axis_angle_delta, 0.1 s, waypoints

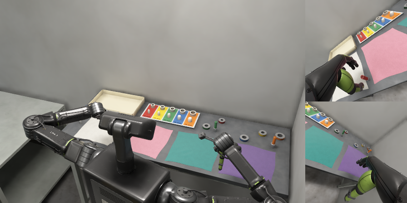R 438 -221 166, 0 0 -100, 100 0 0, 96, tips 15 -12 123, 21 106 124, 4 106 125, -13 107 122, -28 104 102. L 385 409 118, 0 0 -100, -95 -30 0, 52, tips 15 -13 124, 24 -80 125, 6 -80 125, -10 -40 66, -21 -39 60. Base. Camera -520 -522 1172, 67 48 -57, 56 -83 -5

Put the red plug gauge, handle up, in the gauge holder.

right position: 0.1 -0.1 0.0; rotation: 0.39 -0.82 -0.42 0.1
left position: 0.1 0.1 -0.1; rotation: 0.19 -0.16 -0.97 0.4; gripper: 4.7; thumb: 0.0 -0.4 0.0; index: 0.0 0.3 0.0; middle: 0.0 0.3 0.0; ring: 0.0 0.0 0.0; little: 0.0 0.0 0.0
